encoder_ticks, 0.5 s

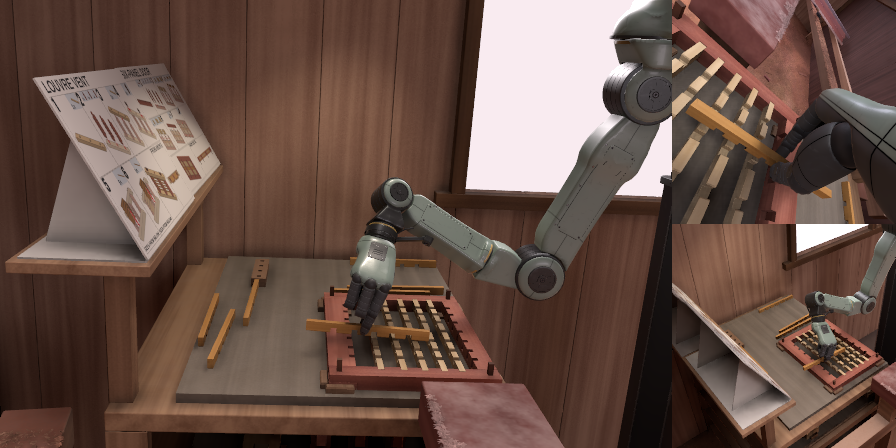R joints 5 17 104 39 -101 -74, 603 86 81, 22 1 -98, 18 98 5, 0, tips 19 43 149, 21 70 150, 8 53 85, -13 48 76. Torso joints 602. Base. Camera 764 1267 592, -8 -96 -26, -100 7 5
2104,2246,3227,2492,903,1210,0,19,43,149,21,70,150,8,53,85,-13,48,76,602,0,0,2048

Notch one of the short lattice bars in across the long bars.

2127,2153,3361,2527,824,1191,0,19,45,148,21,67,149,8,53,85,-13,48,76,602,0,0,2048
